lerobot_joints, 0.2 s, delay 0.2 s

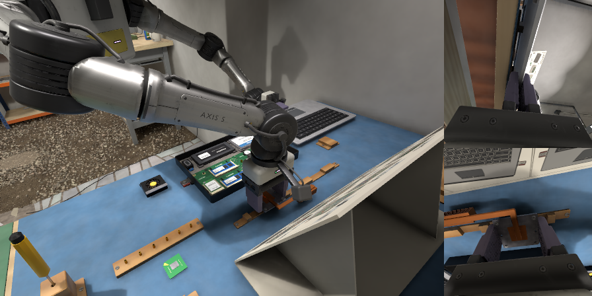R joints 82 34 -109 66 94 -66 73, 631 -290 35, 0 0 -100, -66 -75 0, 59. L joints 53 42 -94 69 -121 -36 100, 639 231 12, 75 -66 0, 0 0 100, 5. Torso joints 300. Base. Camera 659 -672 406, -26 80 -54, 96 26 -7
{"right_j1.pos": 82.4, "right_j2.pos": 34.4, "right_j3.pos": -109.4, "right_j4.pos": 66.0, "right_j5.pos": 94.0, "right_j6.pos": -65.7, "right_j7.pos": 72.9, "right_grip.pos": 62, "left_j1.pos": 52.9, "left_j2.pos": 42.1, "left_j3.pos": -93.7, "left_j4.pos": 68.7, "left_j5.pos": -121.0, "left_j6.pos": -36.5, "left_j7.pos": 100.4, "left_grip.pos": 5, "t1.pos": 300.3, "forward.pos": 0.0, "left.pos": 0.0, "turn_left.pos": 0.0}

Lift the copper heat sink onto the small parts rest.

{"right_j1.pos": 80.4, "right_j2.pos": 33.6, "right_j3.pos": -109.1, "right_j4.pos": 64.2, "right_j5.pos": 93.3, "right_j6.pos": -64.3, "right_j7.pos": 72.2, "right_grip.pos": 52, "left_j1.pos": 52.9, "left_j2.pos": 42.0, "left_j3.pos": -93.7, "left_j4.pos": 68.5, "left_j5.pos": -121.1, "left_j6.pos": -36.7, "left_j7.pos": 100.4, "left_grip.pos": 0, "t1.pos": 300.3, "forward.pos": -0.1, "left.pos": 0.1, "turn_left.pos": 0.0}
